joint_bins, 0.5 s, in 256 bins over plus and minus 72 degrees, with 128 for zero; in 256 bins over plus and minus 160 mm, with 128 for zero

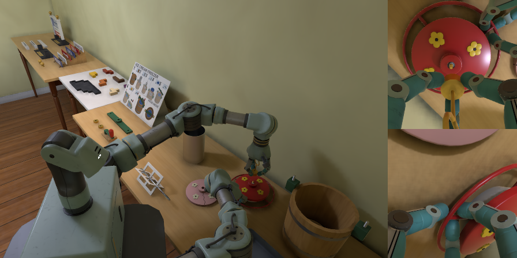R joints 90 -12 -102 78 -141 74 -132, 543 233 21, 49 30 -82, 70 44 57, 13, tips 0 -14 147, 13 7 147, -13 8 147. L joints 106 31 -107 61 141 -109 87, 623 284 128, 0 0 -100, -90 -43 0, 23, tips 0 20 146, 17 -10 146, -18 -10 146. Torso joints 252. Base. Camera 226 -457 869, 15 82 -56, 99 -16 2

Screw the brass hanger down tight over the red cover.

128 128 128 128 128 128 128 26 128 127 128 128 128 128 128 128 128 124 128 125 129 123 137 141 15 128 128 128 128 128 128 128 127 129 128 128 128 128
